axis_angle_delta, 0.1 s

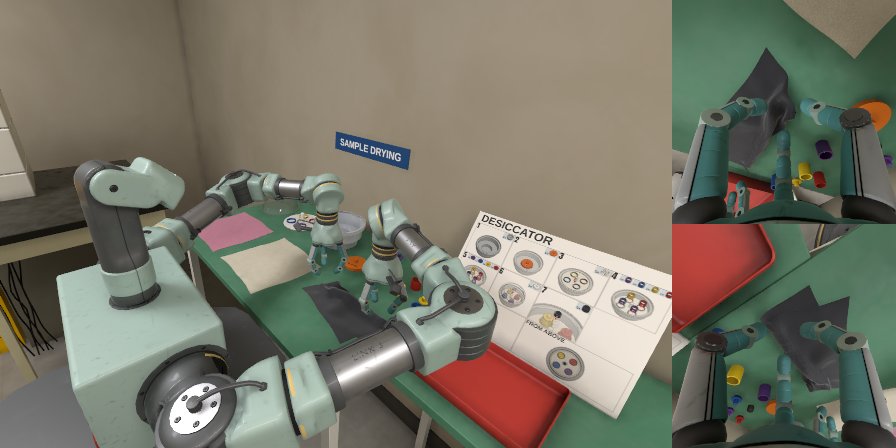R 503 -85 79, 0 0 -100, -50 87 0, 44, tips 0 -31 147, 26 15 147, -26 15 146. L 508 131 79, 0 0 -100, 49 87 0, 44, tips 0 30 147, 26 -15 146, -26 -15 146. Base. Camera -9 -499 616, 59 68 -44, 76 -65 3

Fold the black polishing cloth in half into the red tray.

right position: -1.5 0.5 0.2; rotation: 0.00 0.01 1.00 10.5; gripper: 4.5; thumb: 0.0 0.0 0.0; index: 0.0 0.0 0.0; middle: -0.1 0.0 0.0
left position: -1.3 0.3 0.2; rotation: 0.00 0.01 -1.00 10.0; gripper: 4.4; thumb: 0.0 0.0 0.0; index: 0.0 0.0 0.0; middle: 0.0 0.0 0.0
base: 0.0 0.0 0.0
